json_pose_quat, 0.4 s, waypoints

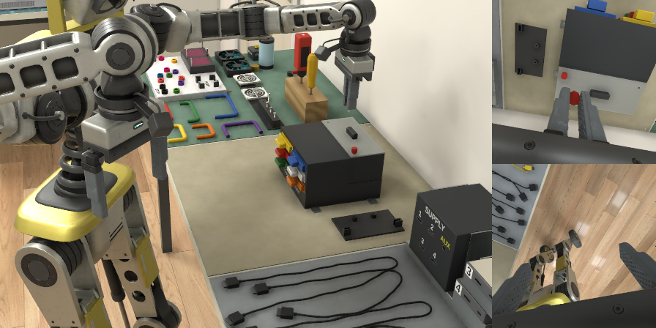R 290 -350 413, 0 0 -100, -29 -96 0, 110. L 477 368 256, 0 0 -100, -52 85 0, 12. Base. Camera 691 -1079 931, -26 82 -50, 95 31 1
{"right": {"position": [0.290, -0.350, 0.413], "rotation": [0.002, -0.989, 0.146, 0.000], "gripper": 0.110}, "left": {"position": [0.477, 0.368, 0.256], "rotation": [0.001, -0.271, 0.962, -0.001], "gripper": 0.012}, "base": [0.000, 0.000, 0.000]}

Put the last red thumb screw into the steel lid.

{"right": {"position": [0.290, -0.349, 0.413], "rotation": [0.001, -0.989, 0.146, 0.001]}, "left": {"position": [0.449, 0.422, 0.266], "rotation": [0.003, -0.648, 0.762, -0.001], "gripper": 0.000}, "base": [-0.001, 0.000, 0.000]}
